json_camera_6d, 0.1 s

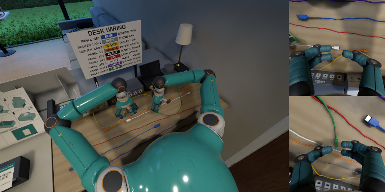R 90 86 890, 2 69 72, -52 62 -58, 19, tips 0 -19 129, 12 17 130, -12 17 130. L -95 114 758, 9 70 71, -87 40 -28, 23, tips 0 21 129, 12 -19 131, -12 -19 130. Base. Camera 754, -1 -69 -72
{"right": {"position": [0.090, 0.086, 0.890], "rotation": [0.854, 0.363, -0.372, -0.519, 0.625, -0.583], "gripper": 0.019, "thumb": [0.000, -0.019, 0.129], "index": [0.012, 0.017, 0.130], "middle": [-0.012, 0.017, 0.130]}, "left": {"position": [-0.095, 0.114, 0.758], "rotation": [0.479, 0.594, -0.646, -0.873, 0.398, -0.282], "gripper": 0.023, "thumb": [0.000, 0.021, 0.129], "index": [0.012, -0.019, 0.131], "middle": [-0.012, -0.019, 0.130]}, "base": [0.000, 0.000, 0.000]}

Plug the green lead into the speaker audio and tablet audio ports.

{"right": {"position": [0.090, 0.089, 0.894], "rotation": [0.854, 0.363, -0.372, -0.520, 0.624, -0.584], "gripper": 0.019, "thumb": [0.000, -0.018, 0.129], "index": [0.012, 0.017, 0.130], "middle": [-0.012, 0.017, 0.130]}, "left": {"position": [-0.095, 0.114, 0.758], "rotation": [0.479, 0.594, -0.646, -0.873, 0.397, -0.282], "gripper": 0.023, "thumb": [0.000, 0.021, 0.129], "index": [0.012, -0.020, 0.130], "middle": [-0.012, -0.020, 0.130]}, "base": [0.000, 0.000, 0.000]}
